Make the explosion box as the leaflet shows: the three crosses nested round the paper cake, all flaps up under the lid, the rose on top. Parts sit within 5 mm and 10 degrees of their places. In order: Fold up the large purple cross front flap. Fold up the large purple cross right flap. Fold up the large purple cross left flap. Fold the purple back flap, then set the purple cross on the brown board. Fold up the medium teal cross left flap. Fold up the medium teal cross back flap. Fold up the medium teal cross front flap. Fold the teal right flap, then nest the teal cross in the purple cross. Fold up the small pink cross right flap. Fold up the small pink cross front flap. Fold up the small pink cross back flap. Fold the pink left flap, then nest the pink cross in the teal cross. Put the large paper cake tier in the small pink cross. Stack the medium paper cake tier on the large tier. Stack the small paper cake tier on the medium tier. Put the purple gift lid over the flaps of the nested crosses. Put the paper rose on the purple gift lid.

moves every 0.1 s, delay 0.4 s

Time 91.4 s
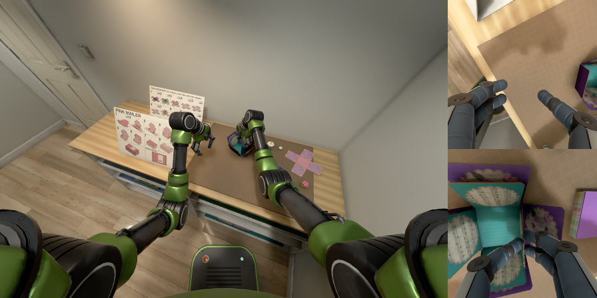C552 R530682401514598487572481434000t500494645i512508646m488506646e544632311 L472651368500600500576500564044t500531645i512470647m488470646e449648289 E500552

R504499496503500503500
R505500495504500504500
R504500495504500504500t500506498i500494498m500492497
Rt500502499i500498499m500497499
Rt500499500i500501500m500501500
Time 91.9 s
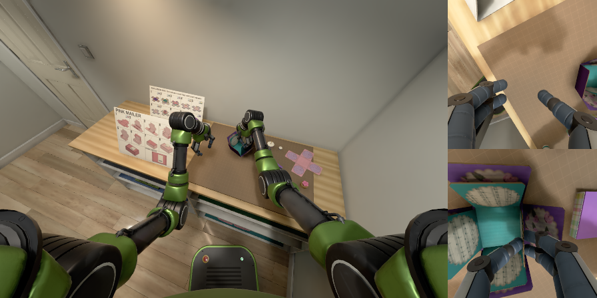C552 R530682401514598488573481434000t500494645i512508646m488506646e545632311 L472651368500600500576500564044t500531645i512470647m488470646e449648289 E500552

Rt500498500i500502500m500502500
Rt500497500i500503500m500503500
R500500499t500496500i500504500m500504500
Rt500493500i500505500m500505500
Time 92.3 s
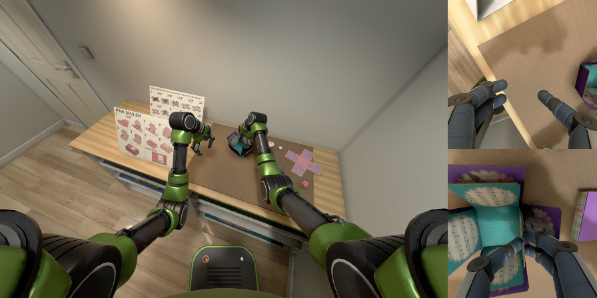C552 R531682401510599492573487433000t500493646i512508646m488507646e546635307 L472651369500600500576500564044t500531645i512470647m488470646e449648289 E500552

Rt500495500i500502500
Ri500501500
hold
hold
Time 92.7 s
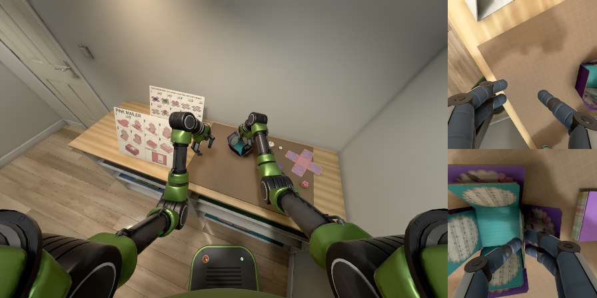C552 R531683400510599492573487433004t500490646i512511646m488510646e546636307 L472651368500600500576500564044t500531645i512470647m488470646e449648289 E500552

hold
R500495499
R500491499
R500483499
R500478499
R500473499
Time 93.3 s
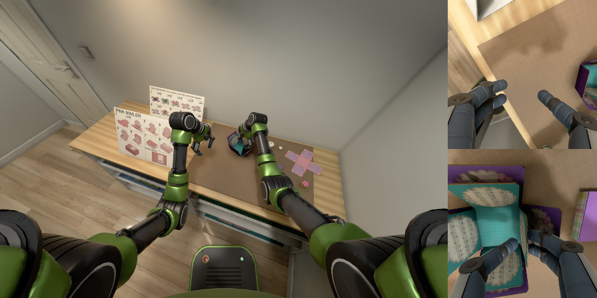C552 R531683400510599492573487433012t500485646i512514646m488514646e546636307 L472651368500600500576500564044t500531645i512470647m488470646e449648289 E500552

R503472498t500496499i500504500m500504500
R518477494t500487500i500513501m500513501
R536483490501501501500t500480500i500520500m500521500
R557490485501502501500t500475500i500524500m500525500
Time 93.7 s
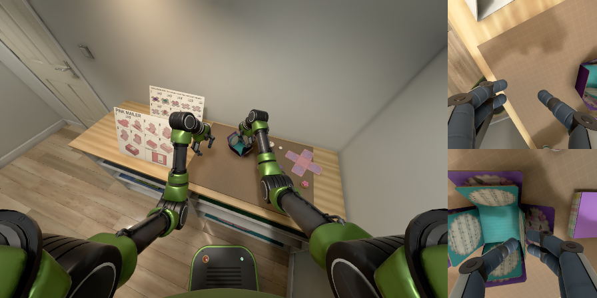C552 R531677400510599492573488433012t500485646i512514646m488514646e546635307 L472651368500600500576500564044t500531645i512470647m488470646e449648289 E500552

R571495482502503502500t500473500i500527500m500527500
R578500480502503502500t500473500i500528500m500528500
R580504480502503502500t500476500i500524500m500524500
R578510481502504502500t500478500i500524499m500524499
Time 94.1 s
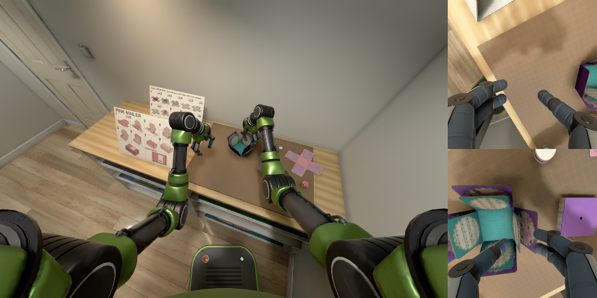C552 R538670399509599493573488433041t500470646i512528647m488528647e549635308 L473651368500600500576500564044t500531645i512470647m488470646e449648289 E500552

R575514482502504502500
R572521483502505502500t500491499i500510499m500510499
R571524485502504502500
R572529485502504502500
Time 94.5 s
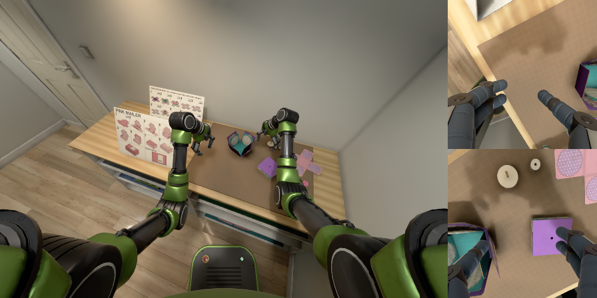C552 R563670393506600495571492430105t500438646i512560647m488561647e559640302 L472651368500600500576500564044t500531645i512470647m488470646e448648289 E500552

R573531486502504502500
R573532486502504502500
R570531487502504502500
R562529488502503501500
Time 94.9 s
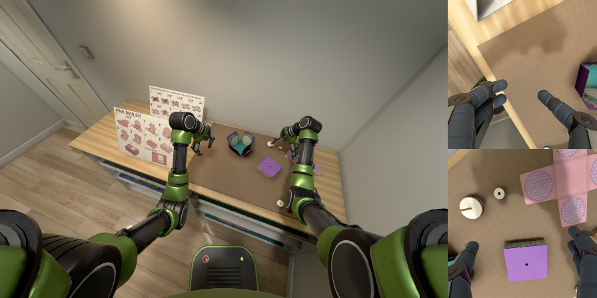C552 R588677388503600497567496426126t500426646i512574646m488574646e569642297 L472651369500600500576500564044t500531645i512470647m488470646e449648289 E500552

R549526490502502501500
R531517493
hold
hold
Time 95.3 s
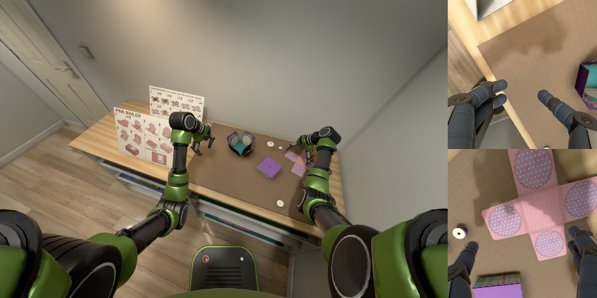C552 R612688384500600499564499423126t500425645i512574646m488574646e580640295 L472651369500600500576500564044t500531645i512470647m488470646e448648289 E500552

hold
hold
hold
hold
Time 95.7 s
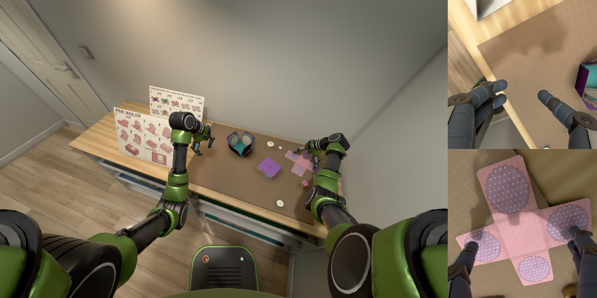C552 R622694382499600500563501422126t500425645i512574646m488574646e586637295 L472651369500600500576500564044t500531645i512470647m488470646e448648289 E500552

hold
R499498499
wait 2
R499500499
R499504499500501499500
R499507499
R499508499
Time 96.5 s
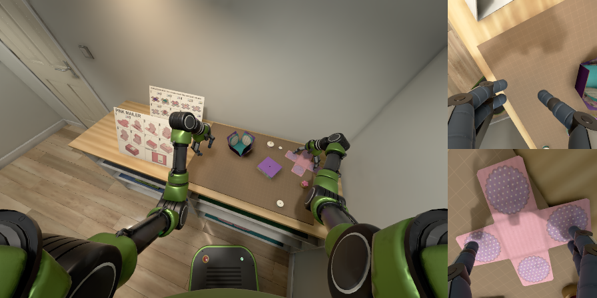C552 R623694382499600500563501422126t500425645i512574646m488574646e586637295 L472651369500600500576500564044t500531645i512470647m488470646e448648289 E500552

R499506499
R499503499
R499502499500499500500
R498501499500498500500
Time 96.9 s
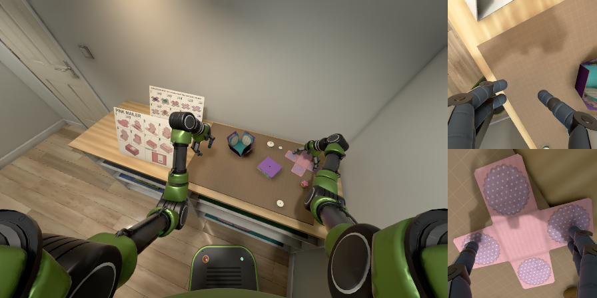C552 R623696382500600500562500422126t500425645i512574646m488574646e586637295 L472651369500600500576500564044t500531645i512470647m488470646e448648289 E500552

R497500500499495500500
R495500500500491500500
R494500501500488500500t500499500
R493500502500485500500
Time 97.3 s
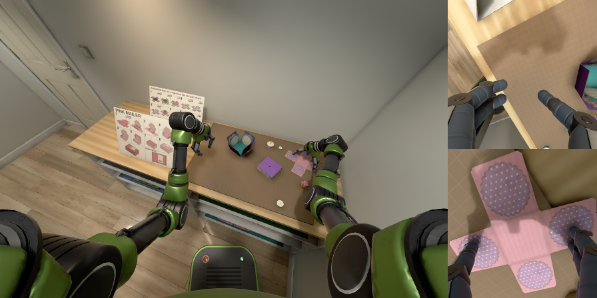C552 R623697382500600500563500422126t500425645i512574646m488575646e586637295 L472651369500600500576500564044t500531645i512470647m488470646e448648289 E500552

R492500503500483500500
R492500503500481500500m500499501
R491500503500481500500
R491500503500481500500i500500501
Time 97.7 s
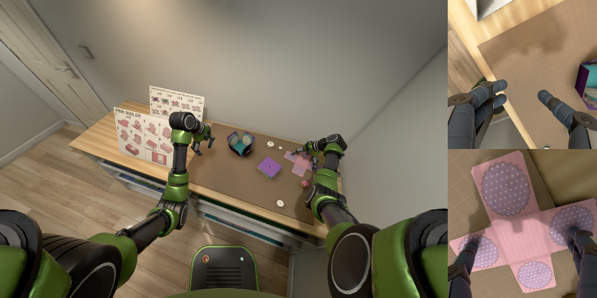C552 R622697382500600500570500429126t500424645i512574646m488575646e586636297 L472651369500600500576500564044t500531645i512470647m488470646e448648289 E500552

R491500503500483500500
R492500502500484500500t500501501i500499501
R494500501499487500500m500498500
R495500500499490500500t500501500
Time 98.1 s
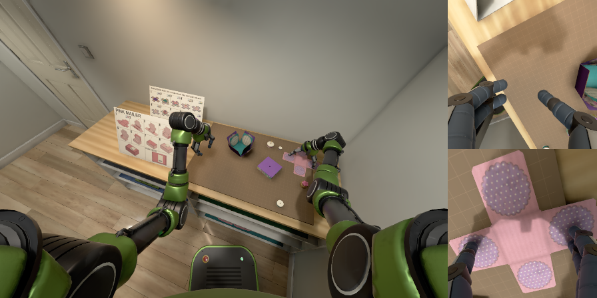C552 R619697384500600500583500445126t500424645i512574646m488575647e588633300 L472651369500600500576500564044t500531645i512470647m488470646e448648290 E500552

Rm500498500
R497500499500497500500
Ri500498500
hold
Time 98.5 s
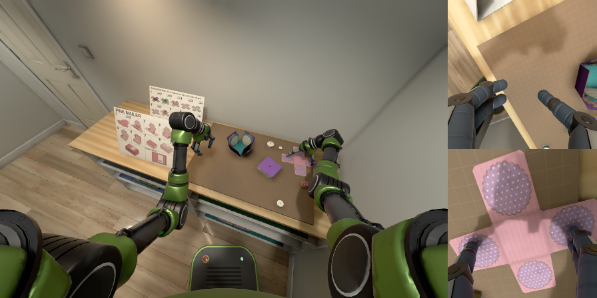C552 R617697385501600500592500460126t500424646i512575647m488574647e589629304 L472651369500600500576500564044t500531645i512470647m488470646e448648289 E500552

Rm500500501
hold
hold
R499497498
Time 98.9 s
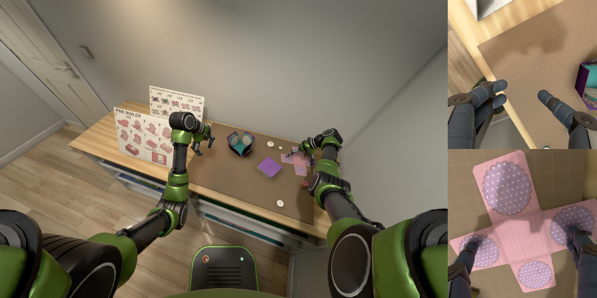C552 R617697385500600500593500463126t500425645i512574647m488573646e589628305 L472651369500600500576500564044t500531645i512470647m488470646e448648289 E500552

R499493498
R499485498t500501501
R497478499t500505500i500496500m500496499 Lt500496500i500504500m500504500
R483476498501501501500i500495500m500495499 L497501499t500488500i500512500m500511500
R466477497501502501500m500497499 L495503499501500499500t500488500i500512500m500511500
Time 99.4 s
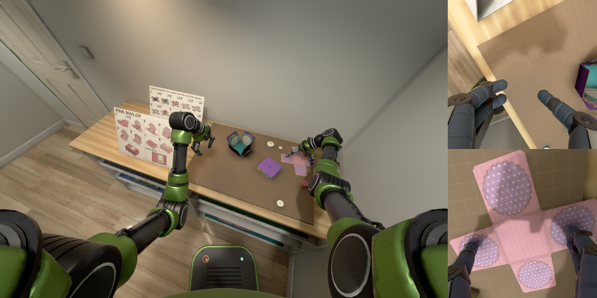C552 R617697385500600500593500464126t500425645i512574647m488574647e589628305 L472651369500600500576500564044t500531645i512470647m488470646e448648289 E500552

R447479496502504502500t500504500i500496500m500496500 L492506500t500488500i500512500m500511500
R434479495502505502500t500505500i500496500m500495500 L490507500502500498500t500498499i500502499m500501500
R423478494503507504500t500505500i500496500 L488509500502500497500t500494498i500505498m500504499
R417478492504508504500t500504500i500496500m500496500 L487510500503500497500t500499500i500501500m500501500
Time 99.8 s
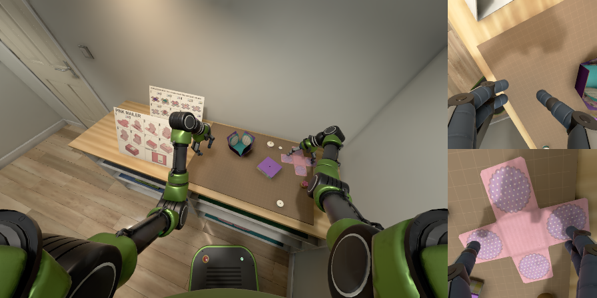C552 R616692385500600500593500463123t500429646i512569647m488569647e588630303 L472651368500600500576500564036t500527646i512474647m488474646e448648289 E500552

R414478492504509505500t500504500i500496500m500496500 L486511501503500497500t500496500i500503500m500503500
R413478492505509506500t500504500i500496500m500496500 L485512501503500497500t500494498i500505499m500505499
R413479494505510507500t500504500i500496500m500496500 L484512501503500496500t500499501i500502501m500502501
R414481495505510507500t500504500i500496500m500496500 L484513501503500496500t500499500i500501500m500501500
